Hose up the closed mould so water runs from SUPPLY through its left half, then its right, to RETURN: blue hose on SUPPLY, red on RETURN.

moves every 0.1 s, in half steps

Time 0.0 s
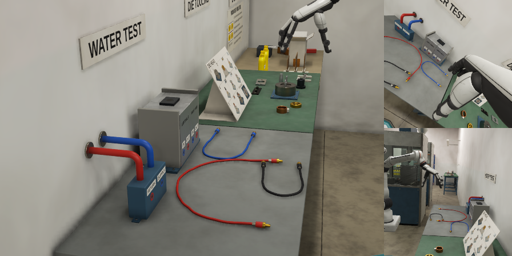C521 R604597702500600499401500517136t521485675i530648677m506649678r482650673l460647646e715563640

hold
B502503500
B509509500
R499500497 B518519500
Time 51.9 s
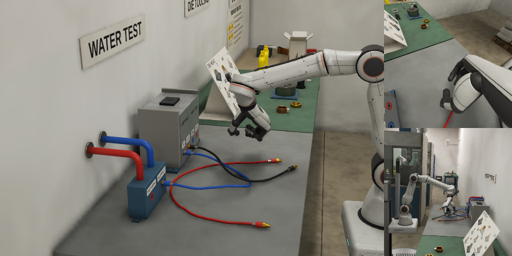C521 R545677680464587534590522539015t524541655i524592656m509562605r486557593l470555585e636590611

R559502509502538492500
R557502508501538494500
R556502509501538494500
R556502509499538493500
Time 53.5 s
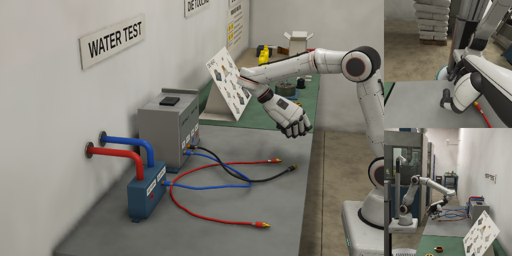C521 R597678690526590535576504435015t524541655i524592656m509562605r486557593l470555585e631593624

R552500512496532495500
R542500511497526496500
R526500507497518496500
R515498501499510497500
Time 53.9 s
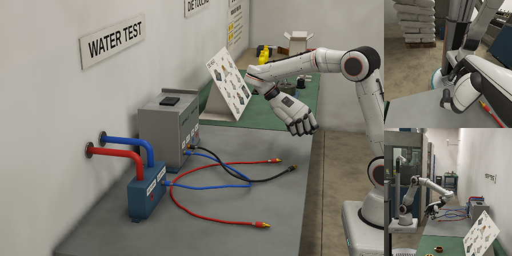C521 R605678692533590529564501423015t524541655i524592656m509562605r486557593l470555585e632594628

R507500499
hold
R500500500500500500500
hold
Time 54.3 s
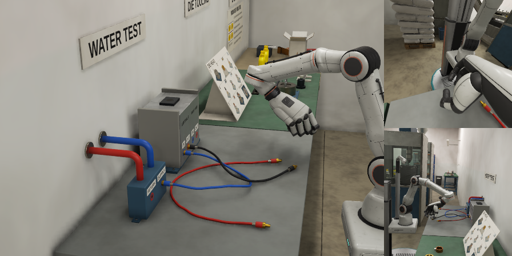C521 R606678692534590528563500422015t524541655i524592656m509562605r486557593l470555585e632594628

B500501500
B502508500
B504520500
B507534500
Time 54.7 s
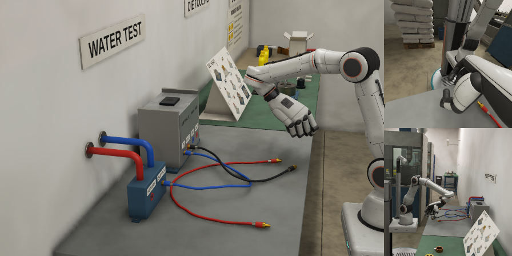C521 R604678689534590528563500422015t524541655i524592656m509562605r486557593l470555585e630594625

B510546501
B512554501
B513558500
B513558500
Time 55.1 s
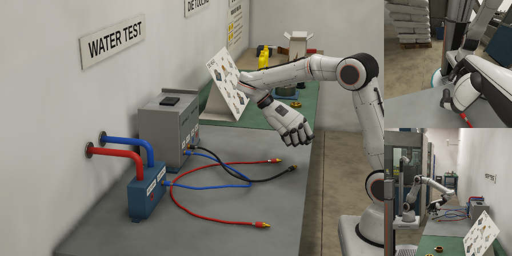C521 R594678664534590528563500423015t524541655i524592656m509562605r486557593l470555585e622594604

B512556501
R501498498 B510547501
B507536500
B505522500
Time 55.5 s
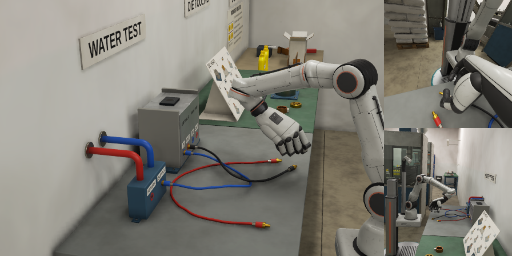C521 R587678646534590529564501423015t524541655i524592656m509562605r486557593l470555585e614594584

B502509500
hold
hold
hold
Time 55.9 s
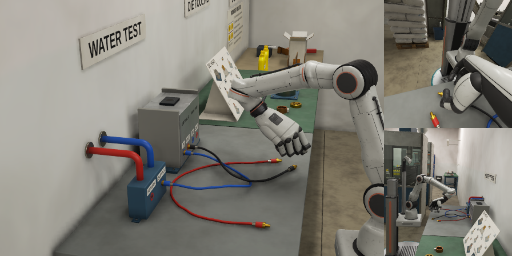C521 R587678645534590528563500423015t524541655i524592656m509562605r486557593l470555585e613594582

hold
R496502495500498500500
R493510492500494500500
R491530491500494500500
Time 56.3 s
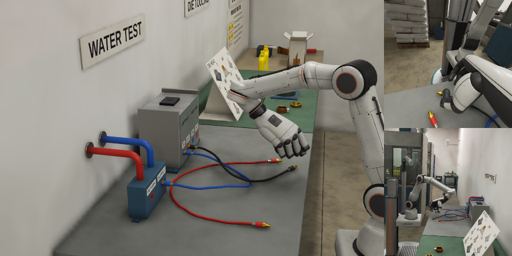C521 R586680644533590529565500424015t524541655i524592656m509562605r486557593l470555585e613594582

R493546492500496500500
R494548494
R496542495499498502500
R499528497
